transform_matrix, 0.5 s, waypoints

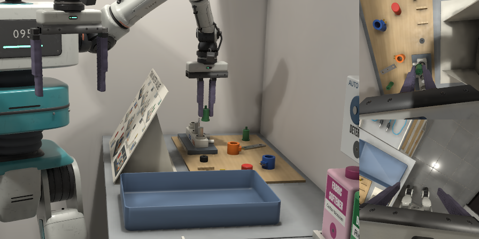R 439 23 332, 0 0 -100, 0 -100 0, 128. L 68 605 142, 0 0 -100, -29 -96 0, 22. Base. Camera 1617 -382 566, -84 48 -24, 49 87 2
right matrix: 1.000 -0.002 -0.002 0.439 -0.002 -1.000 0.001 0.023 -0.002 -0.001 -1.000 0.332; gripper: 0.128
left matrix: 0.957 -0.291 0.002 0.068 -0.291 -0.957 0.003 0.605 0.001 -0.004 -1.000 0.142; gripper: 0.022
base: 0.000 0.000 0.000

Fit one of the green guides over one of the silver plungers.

right matrix: 1.000 -0.001 -0.002 0.440 -0.001 -1.000 0.001 0.023 -0.002 -0.001 -1.000 0.332
left matrix: 0.957 -0.291 -0.003 0.055 -0.291 -0.957 -0.001 0.597 -0.003 0.002 -1.000 0.125; gripper: 0.000
